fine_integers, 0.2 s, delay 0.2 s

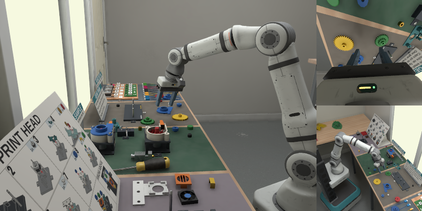R 288 -540 894, 12 -30 -95, 99 1 12, 58. Camera 813 446 1244, -43 -85 -31, -90 44 1
28793,-53995,89375,20117,20011,-1822,5783

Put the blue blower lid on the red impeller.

23964,-61791,89505,16656,21032,-3581,5783
